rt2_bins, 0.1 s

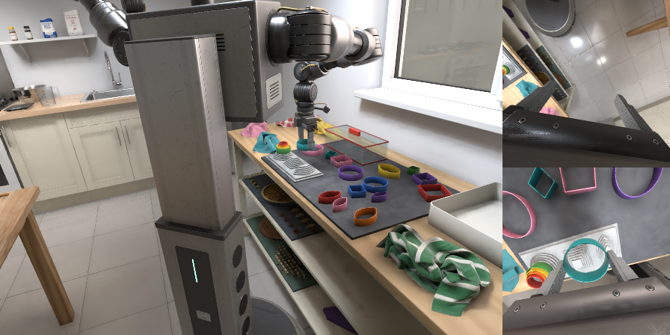R 490 -146 131, -1 0 -100, -77 -63 0, 75. L 380 507 499, 0 0 -100, 0 100 0, 110. Base. Camera -730 -452 589, 83 38 -40, 39 -92 -8

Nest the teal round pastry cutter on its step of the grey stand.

0 138 144 129 128 128 130 95 128 128 128 128 128 128 0 128 128 128
